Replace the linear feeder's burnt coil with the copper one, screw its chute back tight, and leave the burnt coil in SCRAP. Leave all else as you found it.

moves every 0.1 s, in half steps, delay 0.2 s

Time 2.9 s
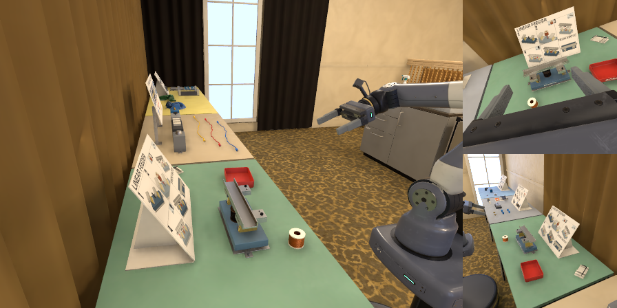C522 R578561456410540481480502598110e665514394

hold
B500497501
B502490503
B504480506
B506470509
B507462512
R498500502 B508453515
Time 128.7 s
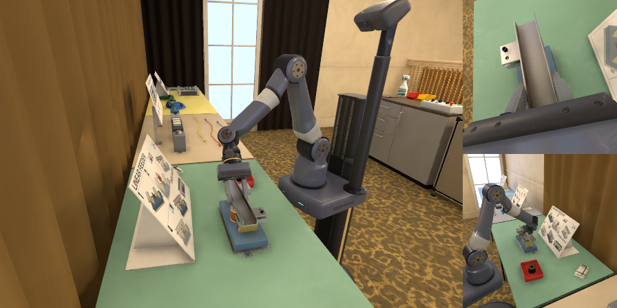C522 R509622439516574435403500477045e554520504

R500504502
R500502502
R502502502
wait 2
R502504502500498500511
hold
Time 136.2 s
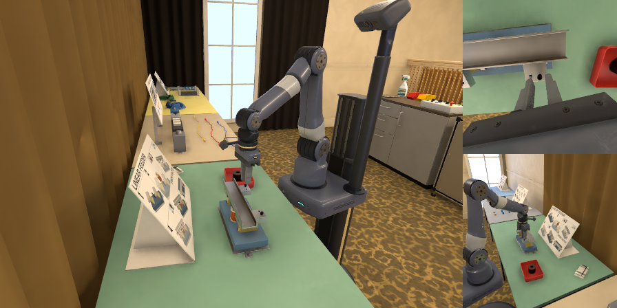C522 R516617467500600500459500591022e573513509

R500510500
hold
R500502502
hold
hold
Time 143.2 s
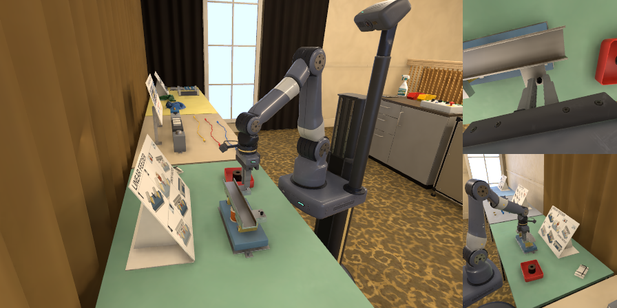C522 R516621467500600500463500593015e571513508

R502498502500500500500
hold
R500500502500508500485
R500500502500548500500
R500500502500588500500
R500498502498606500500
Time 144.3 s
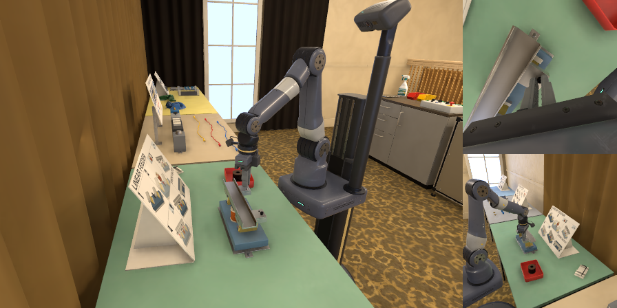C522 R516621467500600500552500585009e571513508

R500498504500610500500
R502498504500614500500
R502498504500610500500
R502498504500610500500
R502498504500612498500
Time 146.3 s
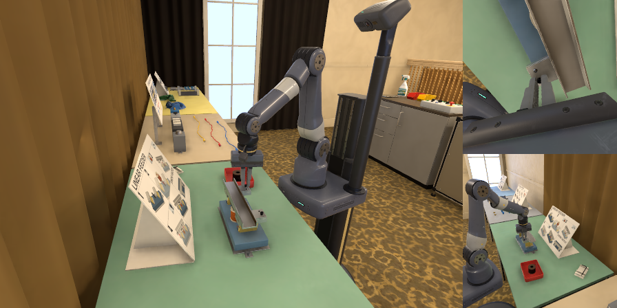C522 R516621467500600500400500502009e571513508

R500498500500566500500
hold
R500498502500504500500
hold
hold
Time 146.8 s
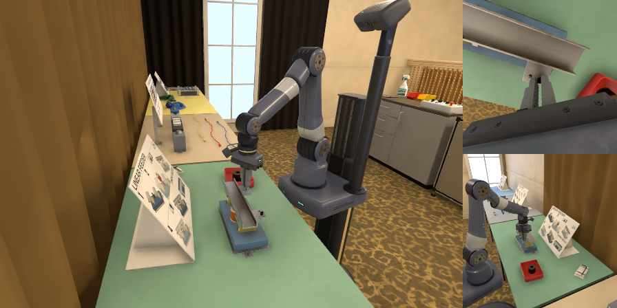C522 R516621467500600500425500566009e571513508

R500498502500452502510
R500496500500406500506
R502498500500388500500
R500500502500388500500
R502500502500388500500
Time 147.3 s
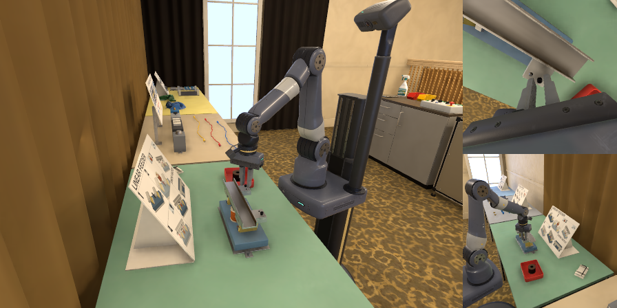C522 R516621467500600500408500538015e571513508

R500498502500388500500
R500498502500386500500
R500498502500388500500
R500500500500388500500
R500500500502390500500
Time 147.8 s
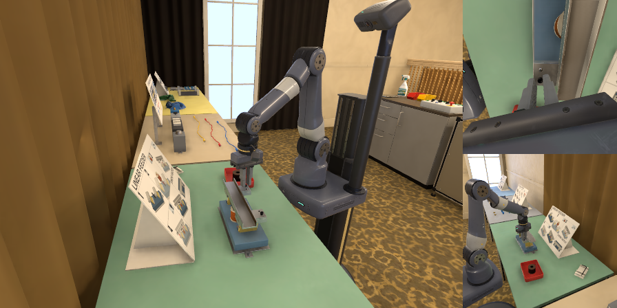C522 R516621467500600500421500439015e571513508

R500500502502390500500
R502500502500388500500
R502500502500388500500
R500498502500388500500
R500498502500386500500
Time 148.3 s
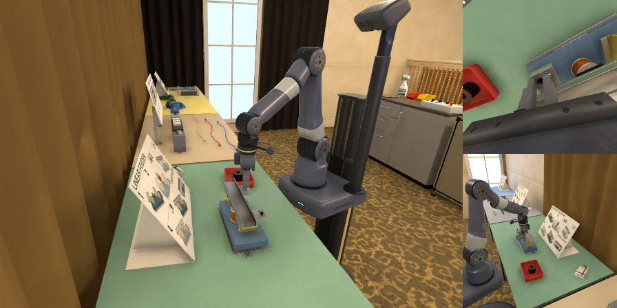C522 R516621467500600500513500401015e571513508

R500498502500386500500
R500500500502388500500
R500500500502388500500
R500500502500388500500
R500498502500388500500
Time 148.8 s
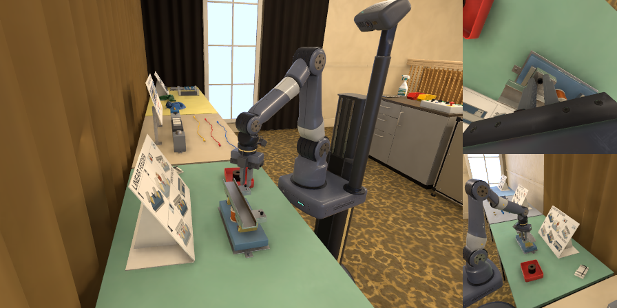C522 R516621467500600500592500462015e571513508

R500498502500388500500
R502500500500388500500
R502500502500388500500
R500500502500386500500
R500498502500390500500
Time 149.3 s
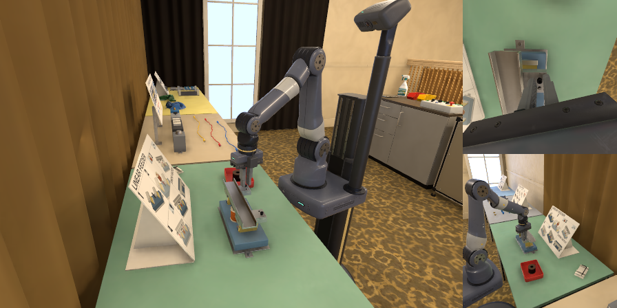C522 R516621467500600500580500560015e571513508

R500498500500388500500
R500500500500388502500
R500502502500398502500
R502500502500436500500
hold
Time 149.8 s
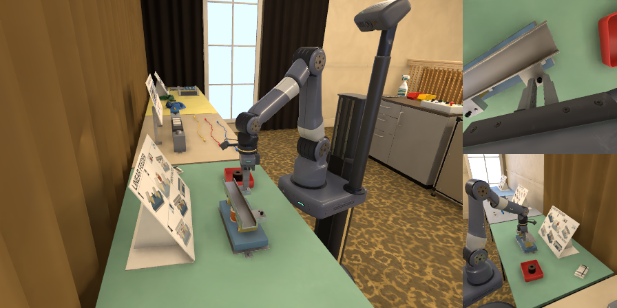C522 R516621467500600500486500599015e571513508

hold
R500500500500500500500
R500500502500508500485
R500498502500546500500
R500498502500588500500
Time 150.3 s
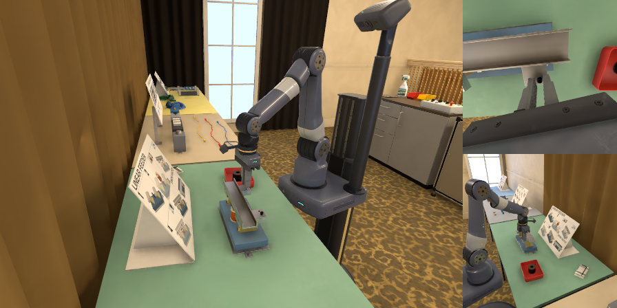C522 R516621467500600500459500591014e571513508

R500498502500608500500
R500498502500612500500
R500498502500612500500
R500498502500612500500
R500498504500612500500
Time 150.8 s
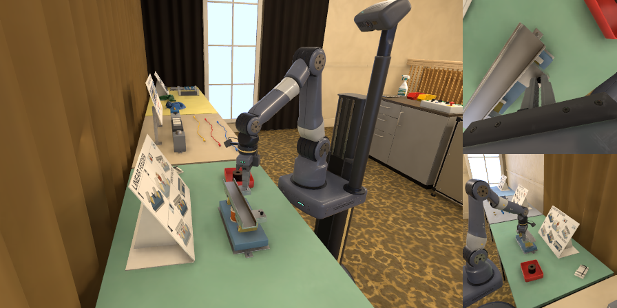C522 R516621467500600500542500591008e571513508

R500498504500612500500
R500498504500610500500
R500498504500610500500
R502498504500612500500
R502498504500612500500
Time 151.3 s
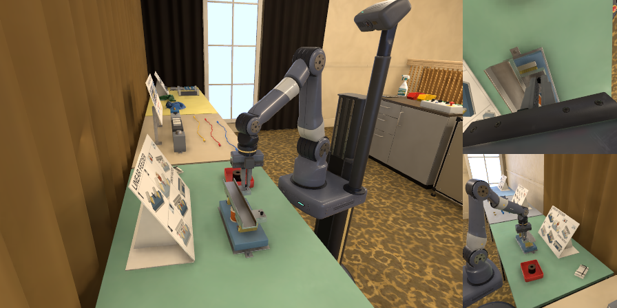C522 R516621467500600500600500509008e571513507

R502498504500614500500
R502498504500612500500
R502498504500610500500
R502498504500612500500
R504498502500610500500
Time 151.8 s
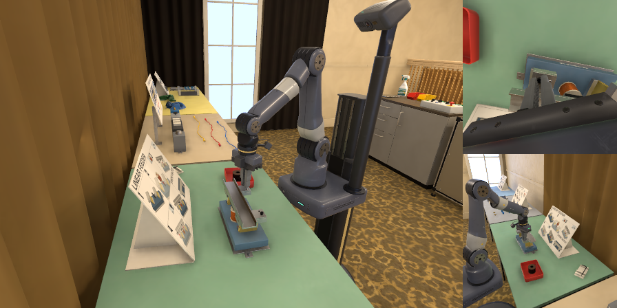C522 R516621467500600500557500418008e571513507

R504498502498612500500
R504498502498610500500
R504498502498612498500
R502498502498610498500
R502498502498614500500
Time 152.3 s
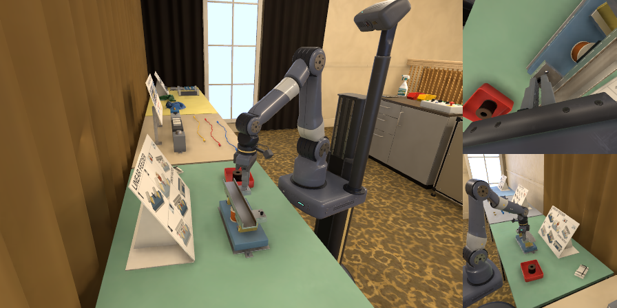C522 R516621467499600500458500409008e571513508

R502498500500612500500
R502498500500614500500
R502498500498612500500
R502498500498610500500
R502498500498612500500
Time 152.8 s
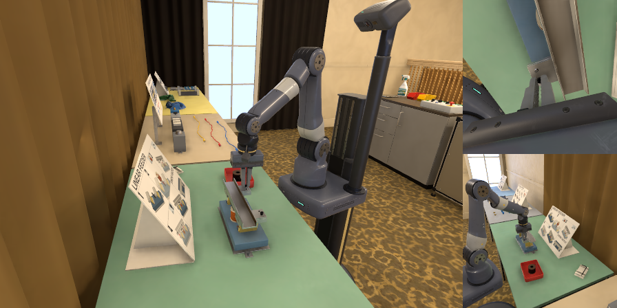C522 R516621467500600500400500492008e571513507

R500498500500604500500
R500498500500566500500
hold
hold
hold
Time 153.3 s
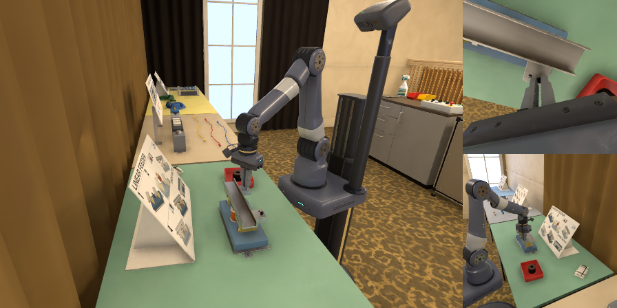C522 R516621467500600500425500566008e571513507

R500498500500454500510
R500496500500408500507
R500496500500388500500
R502498502500388500500
R502500502500388500500
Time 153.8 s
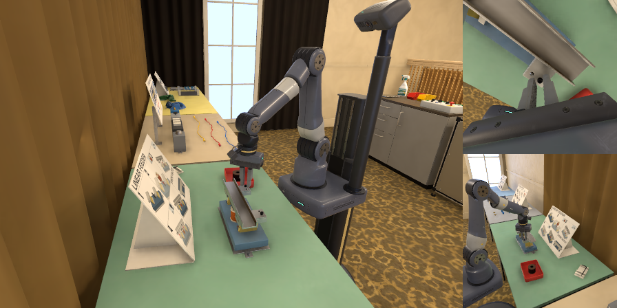C522 R516621467500600500404500529015e571513507

R500500502500386500500
R500498502500388500500
R500498502500388500500
R500500502500388500500
R500500502500390500500
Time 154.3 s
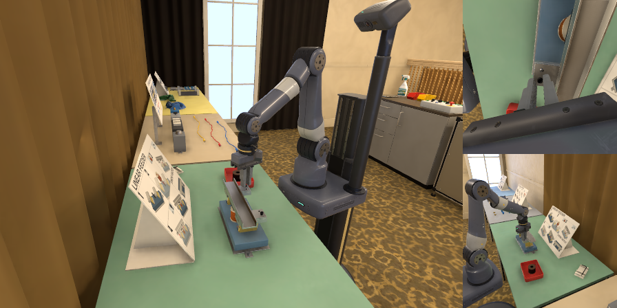C522 R516620467500600500428500431015e571513508

R500500502500390500500
R502498502502388500500
R502498502502386500500
R500498500500390500500
R500500500500388500500
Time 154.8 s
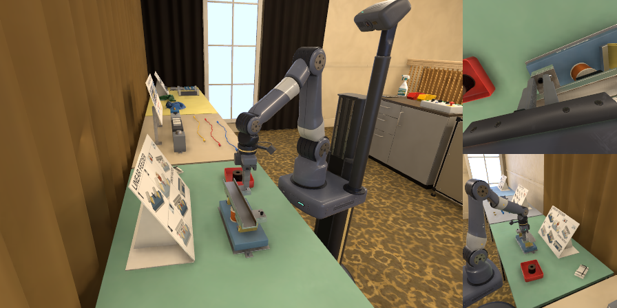C522 R516621467500600500523500403015e571513508

R500500502500388500500
R500500502502390500500
R500498502502386500500
R500498500500386500500
R500500502500388500500
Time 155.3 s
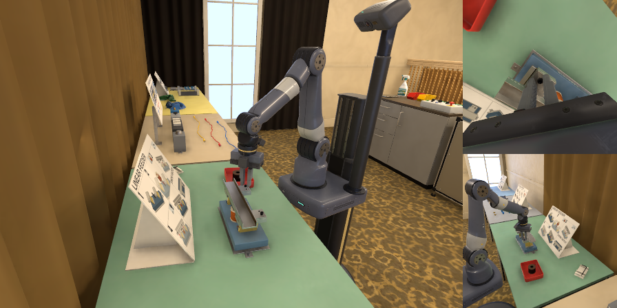C522 R516621467500600500596500471015e571513508

R500500502500388500500
R502500502502388500500
R500498500502388500500
R500498500500388500500
R500500502500388500500
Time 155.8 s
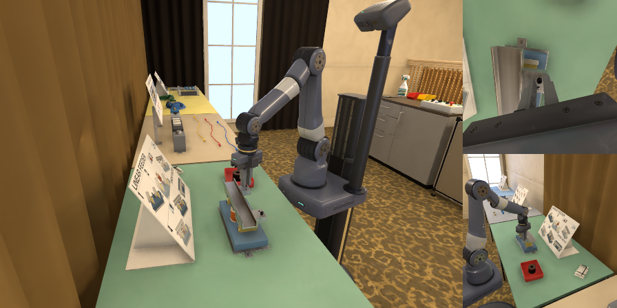C522 R516621467500600500573500568015e571513508

R500500502500388500500
R500500502500390500500
R500502502500396500500
R502502502500434500500
R502500500500476500500
